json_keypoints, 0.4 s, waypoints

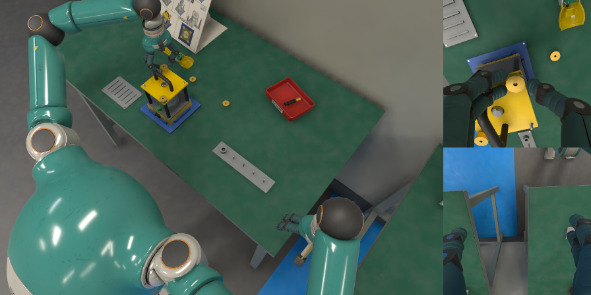R 322 -427 203, 1 1 -100, 0 100 1, 126, tips 0 -75 146, 12 74 147, -12 74 147. L 515 256 153, 0 0 -100, 93 -36 0, 24, tips 0 21 145, 12 -20 146, -12 -20 147. Base. Camera 97 -376 968, 33 31 -89, 65 -76 -2
{"right": {"points": [321.1, -427.9, 323.4, 321.9, -499.9, 202.7, 322.1, -353.8, 204.0], "thumb": [0.0, -74.9, 145.6], "index": [11.5, 73.7, 146.7], "middle": [-11.5, 73.7, 146.7]}, "left": {"points": [515.0, 256.5, 272.6, 535.5, 248.1, 152.6, 494.3, 263.8, 152.5], "thumb": [0.0, 21.1, 145.3], "index": [11.5, -20.0, 146.2], "middle": [-11.5, -20.2, 146.7]}, "base": [0.0, 0.0, 0.000]}

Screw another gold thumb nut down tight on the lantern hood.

{"right": {"points": [321.9, -426.8, 323.4, 321.9, -499.9, 203.4, 322.1, -353.8, 203.4]}, "left": {"points": [514.8, 256.3, 272.0, 524.6, 251.7, 152.0, 504.6, 259.8, 152.0], "thumb": [0.0, 11.0, 142.5], "index": [11.5, -12.2, 144.5], "middle": [-11.5, -11.9, 144.5]}}
